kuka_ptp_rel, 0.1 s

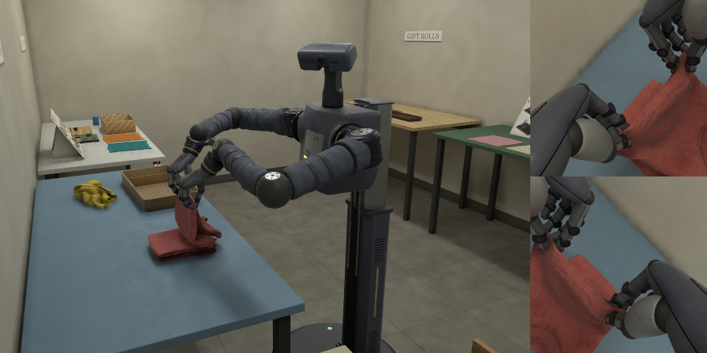R joints 85 63 -87 116 -111 54 -141, 528 -204 187, -1 10 -99, 93 37 3, 3, tips 16 37 125, 22 54 127, 5 56 126, -13 47 121, -28 49 110. L joints 78 17 -80 104 47 -78 69, 522 -72 187, 0 -11 -99, -94 33 -3, 2, tips 16 -37 125, 22 -55 127, 4 -53 125, -13 -47 121, -28 -48 109. Torso joints 694. Base. Camera 818 1359 724, -34 -89 -30, -93 36 -1

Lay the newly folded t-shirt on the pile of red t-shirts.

R: PTP_REL {A1 -0.75, A2 -1.29, A3 -0.25, A4 -2.19, A5 -0.28, A6 -0.98, A7 -0.74}
R: GRIP(0.0)
L: PTP_REL {A1 -0.61, A2 -0.15, A3 -0.24, A4 -1.80, A5 -0.41, A6 1.43, A7 -1.09}
L: GRIP(0.0)
